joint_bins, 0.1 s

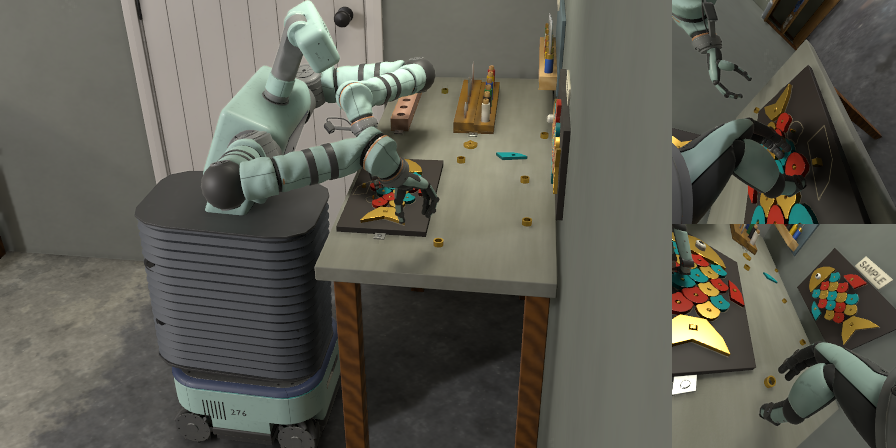R joints 134 111 -100 115 133 -67 6, 526 -328 83, 0 0 -100, 76 65 0, 44, tips 12 11 105, 18 68 105, 3 68 105. L joints 115 33 -64 127 96 -99 86, 400 -91 36, 14 8 -99, -48 88 0, 35, tips 13 -16 104, 18 -63 105, 3 -63 105. Torso joints 68. Base. Camera 739 -1759 897, -22 84 -50, 97 22 -6

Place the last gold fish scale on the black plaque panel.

128 128 128 128 128 128 128 141 128 128 128 128 128 128 128 128 128 129 129 129 128 130 128 128 111 128 128 128 128 128 128 128 128 128 128 128 128 128
